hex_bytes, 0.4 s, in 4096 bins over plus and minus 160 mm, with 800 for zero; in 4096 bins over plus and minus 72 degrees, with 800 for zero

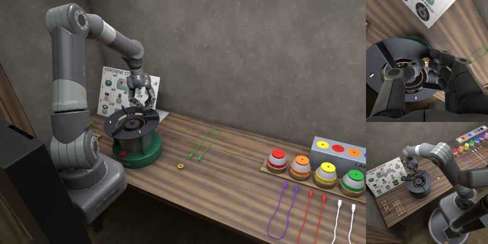R -254 736 1193, 3 100 1, 98 -3 18, 7, tips 0 -17 175, 30 15 178, 0 13 176, -30 15 178. Base. Camera 1764, -5 58 81, 100 8 0

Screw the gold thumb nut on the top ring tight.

8078018EA7FC7FE8AEFAC8008437E18007D07F18007E97EF8007EE7FC800800800
